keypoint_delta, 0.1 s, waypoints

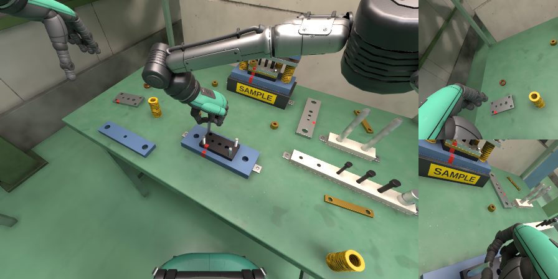R 5 368 349, -1 100 0, 97 1 25, 0, tips 18 35 106, 20 55 108, 7 45 63, -10 43 56, -22 42 51. L -282 199 380, 0 100 -1, 0 -1 -100, 96, tips 15 12 123, 21 -106 124, 4 -106 125, -13 -107 122, -28 -104 102. Base. Head 0 44. Camera 460, 0 79 62, 100 0 0

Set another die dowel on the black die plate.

R499502500509501502500501500t501506497i500493496m500499501r500499500l501499501 L501500499499500502498498502 B500501500 E499500
